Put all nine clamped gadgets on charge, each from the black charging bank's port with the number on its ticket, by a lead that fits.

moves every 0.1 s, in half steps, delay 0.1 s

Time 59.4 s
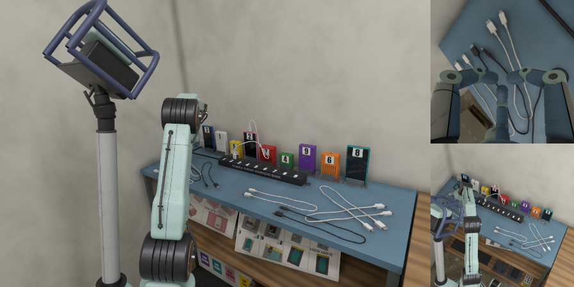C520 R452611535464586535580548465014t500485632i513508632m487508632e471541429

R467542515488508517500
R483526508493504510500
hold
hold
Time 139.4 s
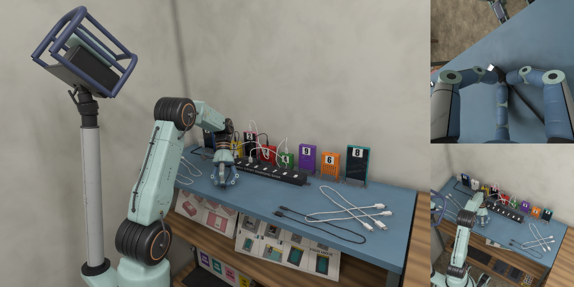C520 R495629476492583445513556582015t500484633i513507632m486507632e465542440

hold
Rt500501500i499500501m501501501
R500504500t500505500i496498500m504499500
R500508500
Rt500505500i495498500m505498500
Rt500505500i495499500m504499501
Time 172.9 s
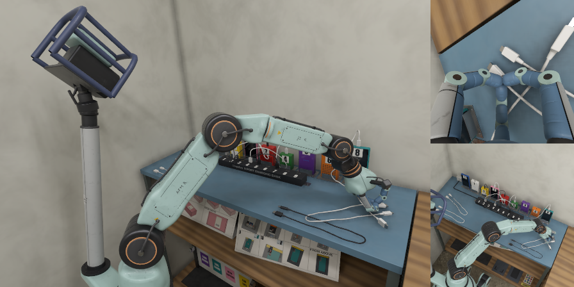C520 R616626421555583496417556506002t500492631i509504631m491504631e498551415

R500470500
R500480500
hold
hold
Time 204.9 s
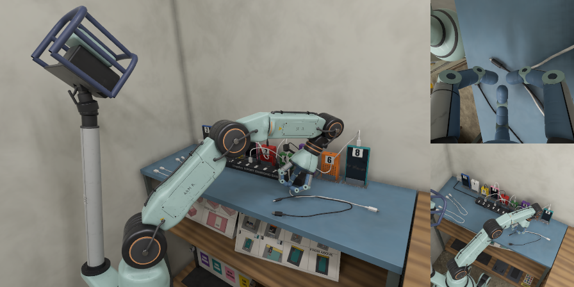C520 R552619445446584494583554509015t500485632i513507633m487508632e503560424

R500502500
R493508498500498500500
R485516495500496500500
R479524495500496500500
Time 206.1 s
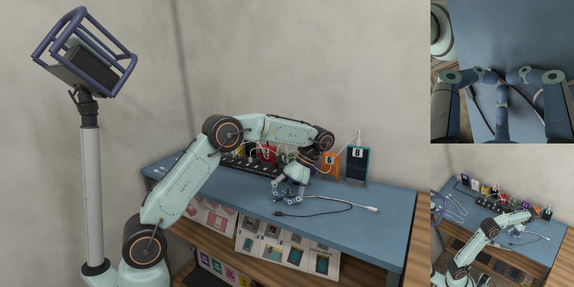C520 R545629444446584492583554512014t500485632i513507632m486507632e499555424

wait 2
R500506500t500505501i496499501m504499501
R501506501t500505500i496499500
R501508501t500505500i495499500m504499500
Rt500500499i495498500m505499500
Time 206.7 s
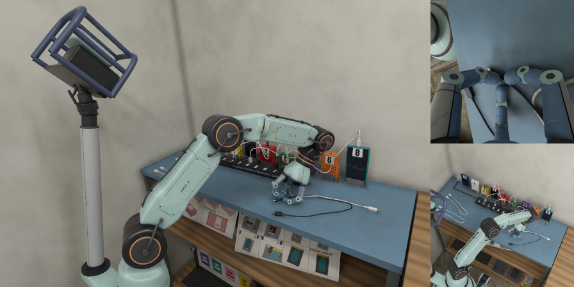C520 R546629444446584492583554512008t500488633i510505633m489505633e499556425

Rt500499500i495498500m505499500
Ri500501500m505499500
Rt500501500i497500498m502500499
Rt500503498i494499496m505499496
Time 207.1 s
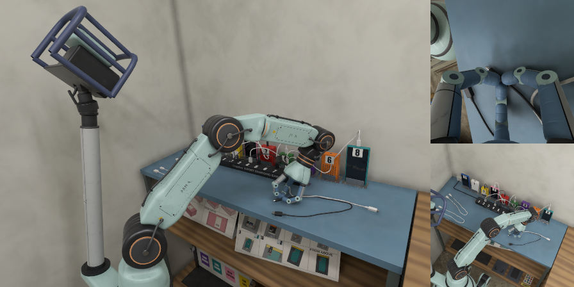C520 R546629444446584492583554512005t500488632i509503633m492503633e499556425

Rt500504499
hold
Rt500502500
hold
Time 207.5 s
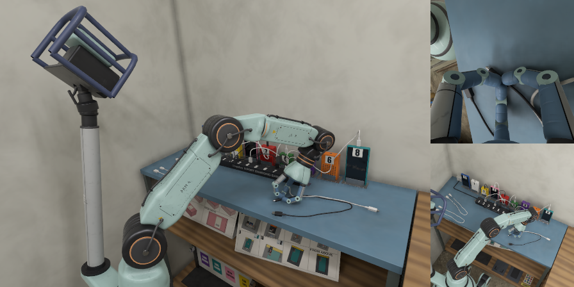C520 R546630444447584492583554512003t500490630i509503633m491503633e499556425

R499500499
R497494500
R497488500
R497480500
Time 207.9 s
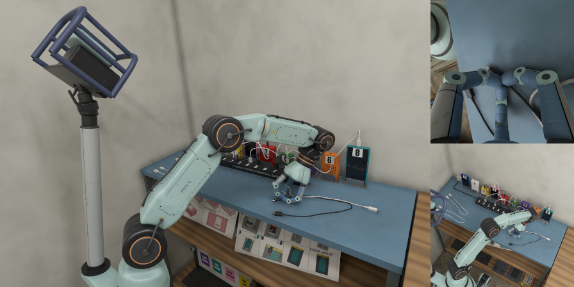C520 R546629444446584492583554512002t500491630i509503633m491503632e499556425

R492474494i494499496
R483468491
R479468490
R483474491
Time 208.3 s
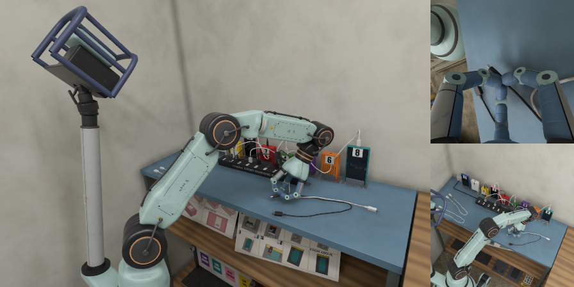C520 R543624443446584492583554512002t500491630i508503633m491503632e496553424

R490484496
hold
R500500500
hold
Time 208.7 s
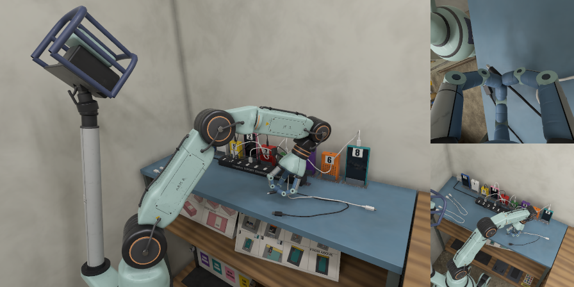C520 R541620442446584492583555512002t500491630i508503633m491503632e494550423

hold
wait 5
R500496500501498499500
R500478500504498496500
R503458500509498492500
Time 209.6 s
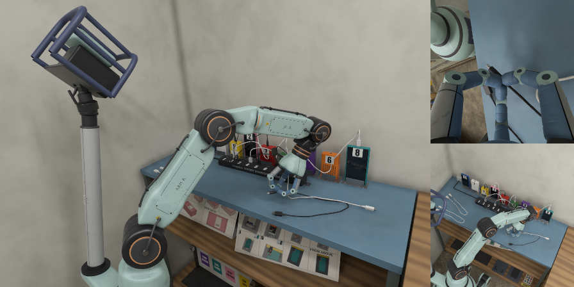C520 R541619442447584492583554513002t500491630i508503633m491503632e493549422

R515444505517496480500
R532440510529494469500
R546444516536490462500
R560454519537486458500
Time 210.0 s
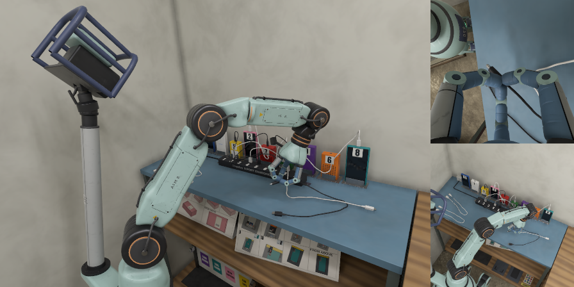C520 R546608444462592505590536523002t500491630i508503633m491503632e486543419

R566458522538484455500
R565460521536484454500
R563462522535484452500
R565462524532484450500
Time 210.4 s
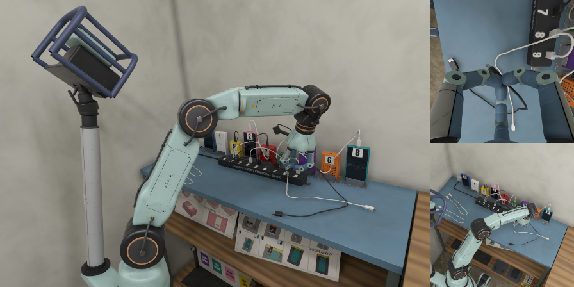C520 R561599449492596528592497539002t500491630i508503633m491503632e481539415

R567462524528484448500
R569462525526486447500
R572464528522488445500
R573470532518488447500
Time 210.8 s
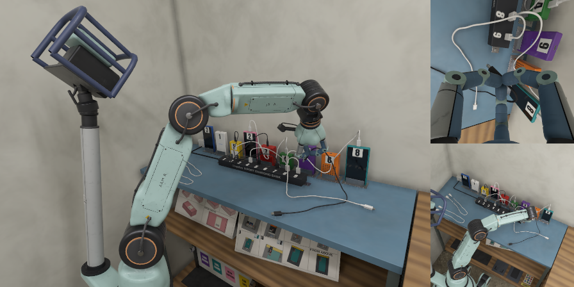C520 R575591454518587545580460545002t500491630i508503633m491503632e477537414

R571482539514490454500
R564496544509492461500
R554510545506492469500
R545518543506494475500
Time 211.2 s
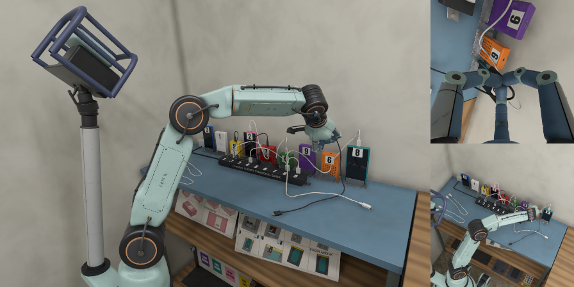C520 R592586463543570556555430545002t500491630i508503633m491503632e480538415

R539524543505494482500
R533524540503496486500
R528522534502496487500
R522516529502496490500t500499501i495499498m504499498
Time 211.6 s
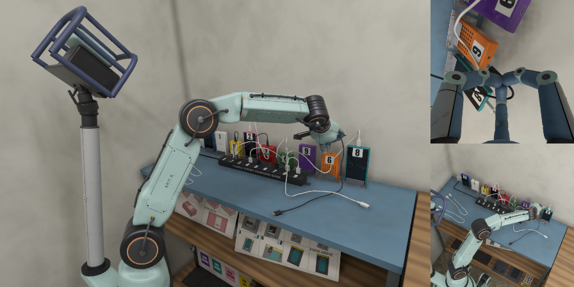C520 R599590471549564560545423545002t500491630i508503633m491503632e484541417

R512508516
hold
hold
hold
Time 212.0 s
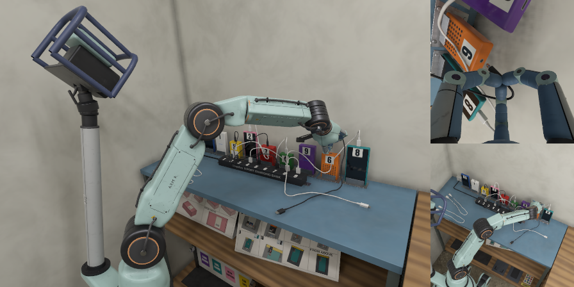C520 R602592475551561561541421546002t500491631i508503633m491503633e487543418

R500502500
Rt500500501i495499497
Rm505499497
R497502500500500497500
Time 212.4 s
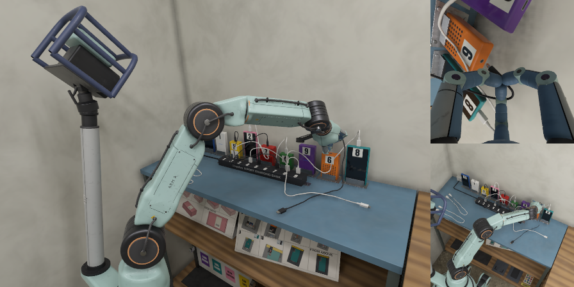C520 R602592475551561561541421546002t500491631i508503633m491503633e487543418

R496508499499500496500t500501500
R493510498497500494500
R494510497497500494500
R497508497499500496500
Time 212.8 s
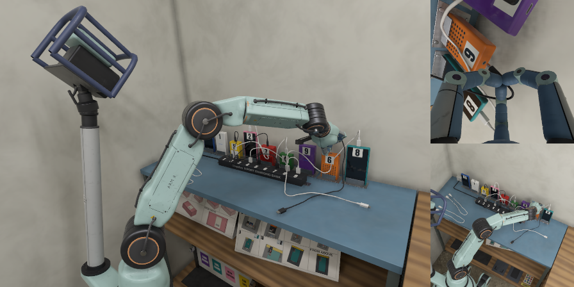C520 R602593475552560560539420546002t500491631i508503633m491503633e485542418

R503506500
R508504503
R508504503
R504506501
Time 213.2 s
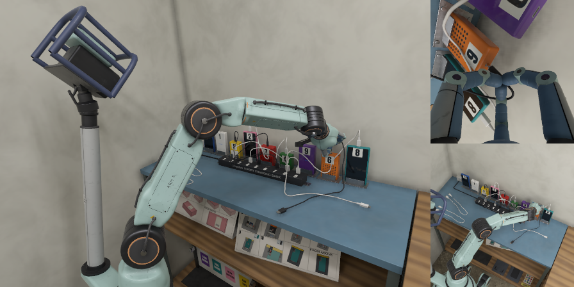C520 R602595475553560560537420547002t500492631i508503633m491503633e485542418

R500508500
R500510500
R500512500i494498496m506498496
R499512501i494497496
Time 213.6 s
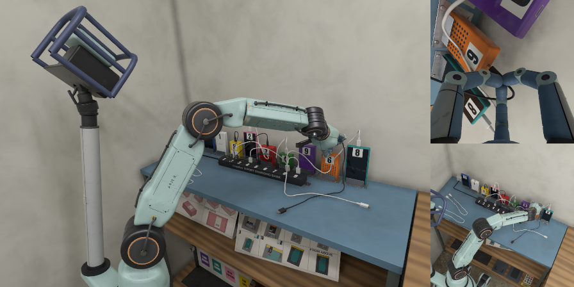C520 R602595475554559560537420547001t500492630i508504633m491504633e486543419

hold
R500508500
hold
hold
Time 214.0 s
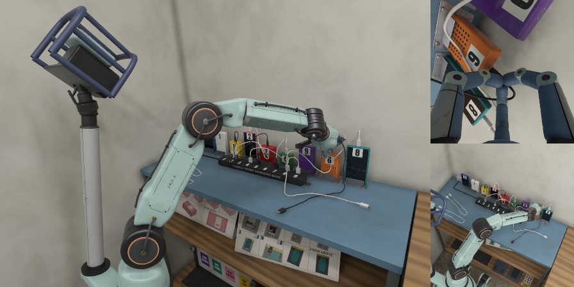C520 R602596475554559560537420547001t500493630i508504633m491505633e486543419

hold
R500512500t500502499i491495493m510495493
R500518500t500505497i487492489m513493489
R501522501t500505497i486492489m514492489
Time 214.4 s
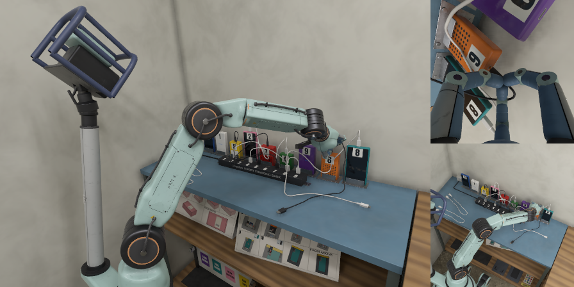C520 R602597475554559560537419546001t500493630i508505633m491505633e486543419

R501526501
R503530500
R501528501t500504497i486491489
hold
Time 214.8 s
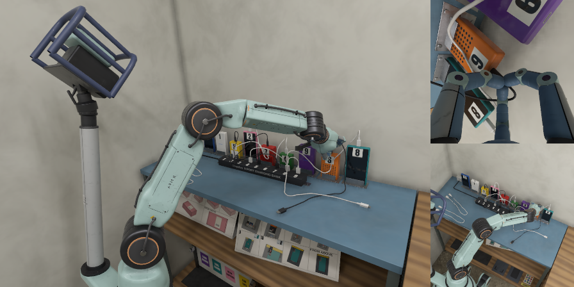C520 R602598475554559560536419546001t500495629i508506633m491506633e486543419

hold
R506518503
R506512503
R503510503
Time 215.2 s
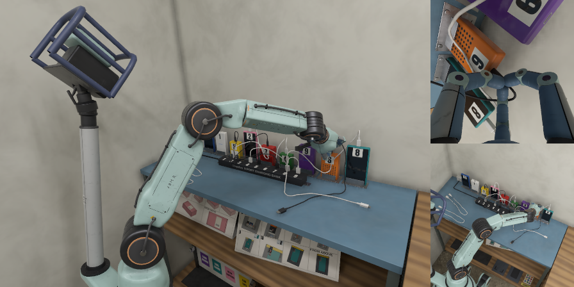C520 R602598475554559560536419546001t500495629i508506633m491505633e486543419

hold
R501502501500500500500
hold
hold
Rt500505497
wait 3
R504504501500500503500
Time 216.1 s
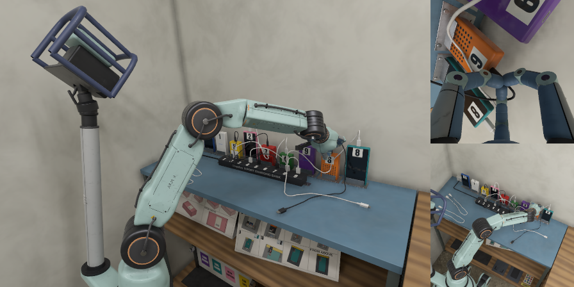C520 R602598475554559560536419546000t500493630i507504633m491504633e486543419

hold
R504502501
hold
R501502501
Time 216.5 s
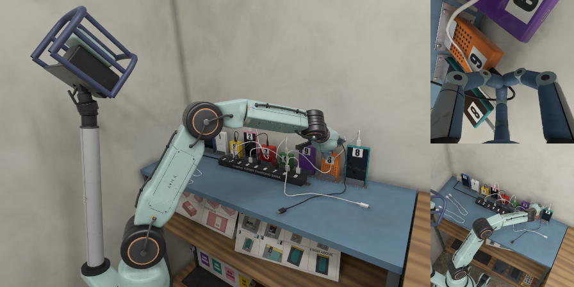C520 R602597475553559560537420546000t500493630i508504633m491504633e486543419

R501502501
hold
hold
hold
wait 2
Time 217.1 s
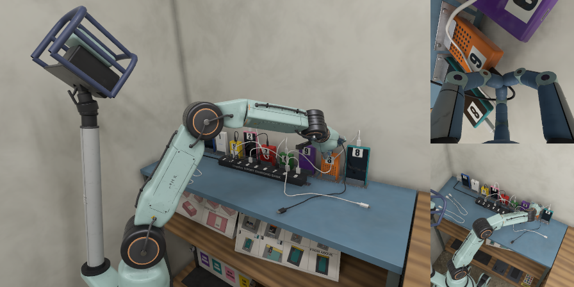C520 R602597475553559560537420546000t500493630i508504633m491503633e486543419

hold
hold
hold
hold
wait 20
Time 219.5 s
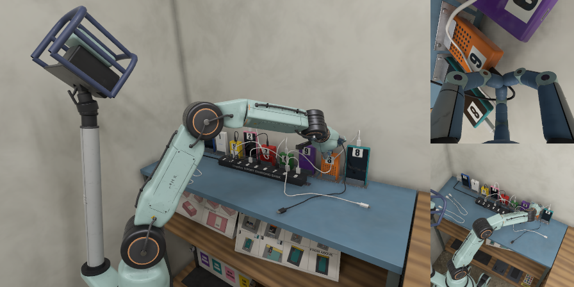C520 R602597475553559560537420546000t500493630i508504633m491503633e486543419

hold
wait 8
R499494499
R494486494t500503498i490495491m511495491
R483474480t500497500i498500496m503500496
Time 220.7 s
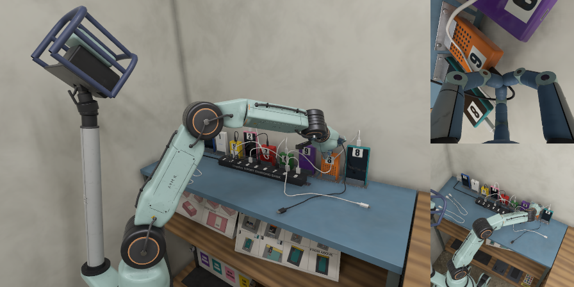C520 R602597475553560560538420546000t500493630i508503633m491503633e486543419

R469462466t500493502i505504499m496505499
R456460448496498499500t500492502i507505500m494505500
R450464440490496496500
R446474438475486491500t500498501i503502501
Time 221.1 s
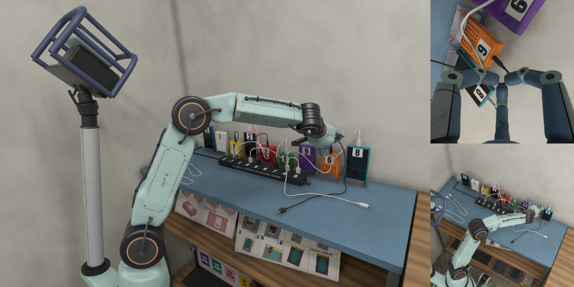C520 R593589465554560559535420549013t500485632i513507632m487507632e475536415

R447482440456476487500
R457494444445472486500
R464504448444470488500
R481518454445468492500
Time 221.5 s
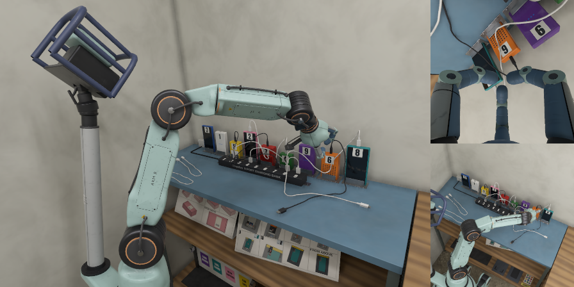C520 R583587452550574545515441579015t500485633i513508632m486508633e466532413

R499530459445466495500
R517536469446466496500
R526538475445466498500
R527540479446466499500
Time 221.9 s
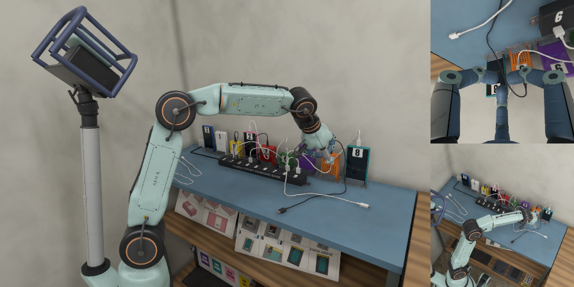C520 R585593445545585527494472596015t500485633i513508633m486508633e470533414

R529540481448466501500
R529540481448466501500
R530542482446466502500
R531542481445466503500
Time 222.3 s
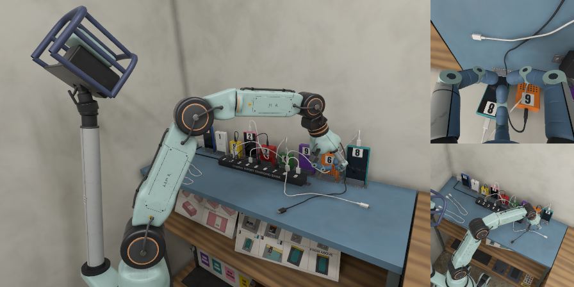C520 R592603439540592500466515593015t500485633i513508633m486508633e483541418

R531546478446468505500
R531548478450472506500
R533550479452474508500
R529548481459480506500
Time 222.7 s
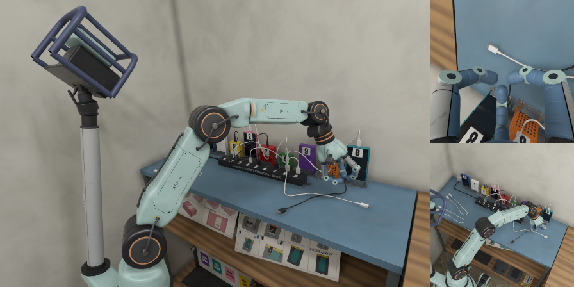C520 R598612434538589477448542574015t500485633i513508633m486508633e490547422

R524544482467484507500
R514524489482492504500
hold
hold
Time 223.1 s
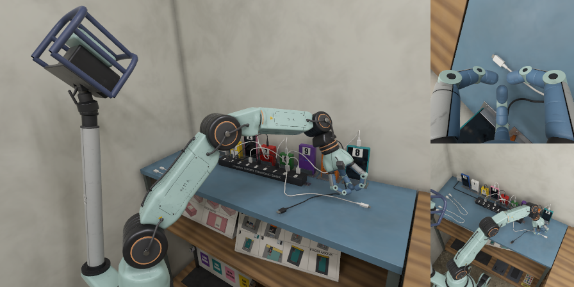C520 R602619431538585463439553559015t500485633i513508633m486508633e497555426

hold
R506512494
R512524486500502500500
R517532480500504500500
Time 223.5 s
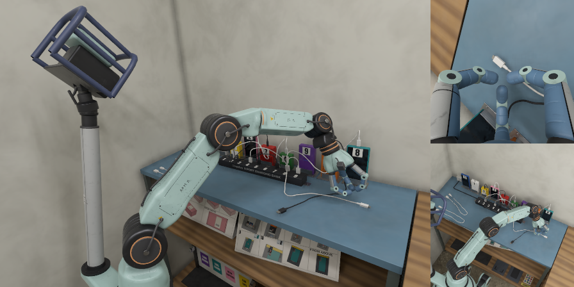C520 R603621430538585463440553559015t500485633i513508633m486508633e498555426

R517534480
R512530486
R504522493
R501514499
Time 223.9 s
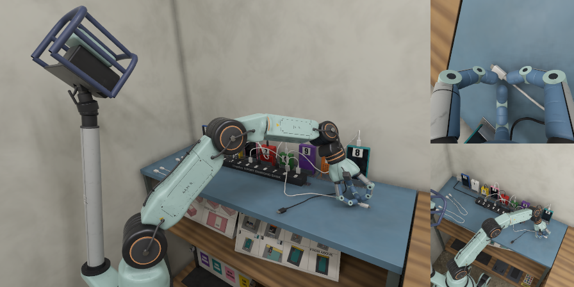C520 R606628426537585462440553560015t500485633i513508633m486508633e501558425

R500512500
hold
hold
R500502500500502500500
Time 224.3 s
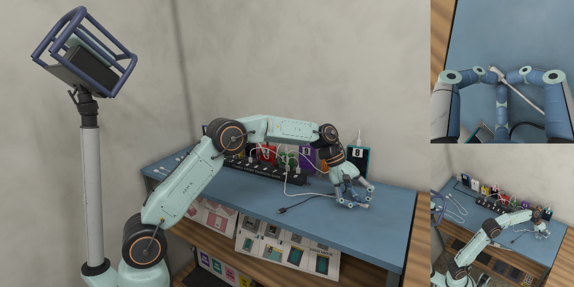C520 R606629426537585462441553560015t500485633i513507632m486507632e501558425

Rm501501501
hold
Rt500505500i496498500m505499500
R503506500m505498500
R503508500t500505500i496498500m505498500
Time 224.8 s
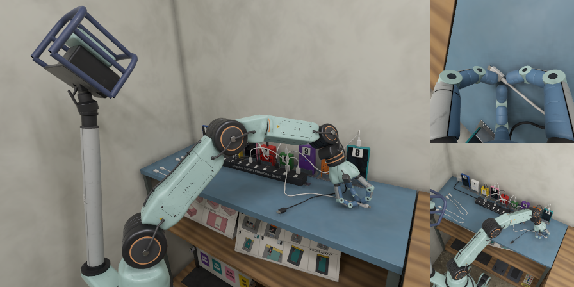C520 R606629426537585462441553561010t500487633i512506633m488506633e502559425

R503508500t500505500i496498500m504498500
Rt500502500i496498500m505498500
Rt500500499i499500499m502500499
Rt500502498i496499496m504498496
R501508499t500503498i495499495m505498495
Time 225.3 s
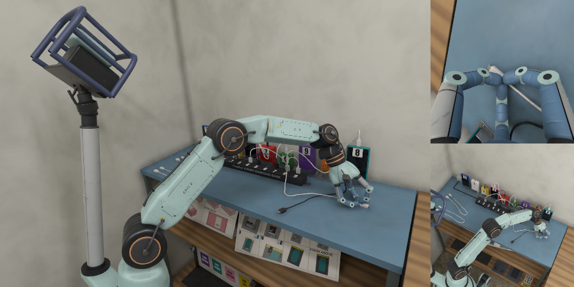C520 R606629426537585462441553561004t500491632i510504633m492504633e502559425

Ri494499496m505499496
hold
Rt500502500
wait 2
R501502499
R500494500
R500480500
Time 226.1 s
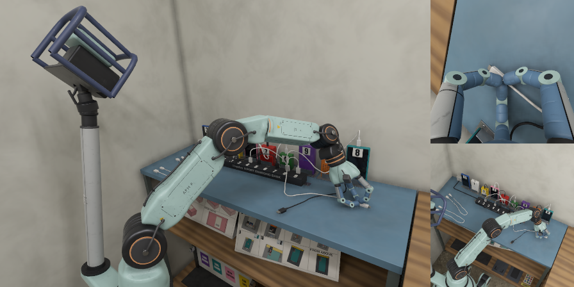C520 R606629426537585462441553561003t500492631i510505633m491504632e502559425

R500468500
R500462500t500502499i495498497m505498497
R500462500
R500474500
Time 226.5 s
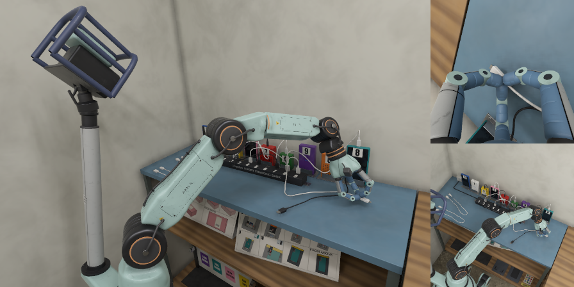C520 R606621426537585462441553561002t500493631i509504632m492504632e501558425

hold
hold
hold
R500476500503502497500
R497452503509504494500
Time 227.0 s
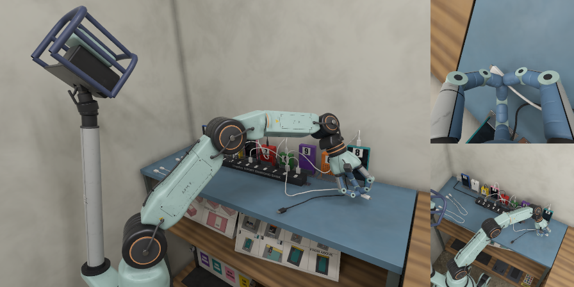C520 R606620426537585462441553561002t500493631i509504632m492504632e500557424

R484438518521510488500
R470434538534516484500
R454440556544522485500
R448446567554528487500
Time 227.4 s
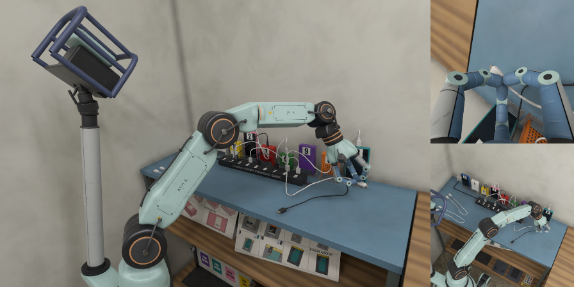C520 R603608431542586472450548572002t500493631i509504632m492504632e494550423

R448452567557532490500
R451456561557532492500
R454460559557534495500
R457462556557534498500
